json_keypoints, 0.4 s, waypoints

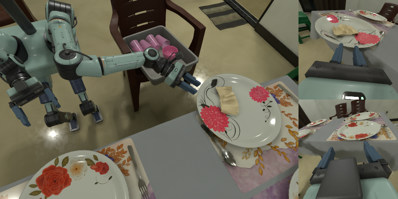R 367 35 830, 94 30 -17, 31 -95 0, 94. L 439 601 769, 73 62 -29, 64 -77 0, 33. Camera 715 265 1333, -45 21 -87, 38 92 2
{"right": {"points": [254.6, -1.6, 850.7, 349.6, 88.9, 830.1, 384.5, -19.2, 829.6]}, "left": {"points": [351.4, 526.7, 804.0, 456.4, 580.1, 768.9, 422.2, 621.0, 769.1]}}

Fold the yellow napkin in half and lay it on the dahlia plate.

{"right": {"points": [254.4, -1.5, 850.7, 349.3, 89.0, 830.1, 384.3, -19.1, 829.6]}, "left": {"points": [359.1, 534.1, 803.5, 464.6, 586.6, 768.4, 430.7, 627.7, 768.6]}}
